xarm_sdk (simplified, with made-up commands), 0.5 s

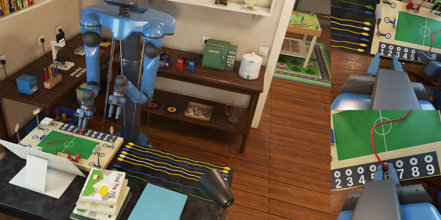R 496 -99 56, 53 0 -85, -1 -100 -1, 17. L 443 101 173, 54 0 -84, 0 -100 0, 35. Base. Camera 1941 767 1306, -82 -19 -55, -27 96 8
right.set_servo_cartesian([495.6, -98.9, 55.7, -179.5, -31.8, -1.1])
right.set_gripper_position(155)
left.set_servo_cartesian([443.4, 101.1, 172.8, 180.0, -32.6, 0.0])
left.set_gripper_position(317)
base.move(0.0, 0.0, 0.0)

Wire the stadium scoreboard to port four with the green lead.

right.set_servo_cartesian([489.7, -99.8, 66.7, -179.7, -31.8, -1.1])
right.set_gripper_position(199)
left.set_servo_cartesian([442.8, 100.9, 172.8, 180.0, -32.6, 0.0])
base.move(0.0, 0.1, 0.0)
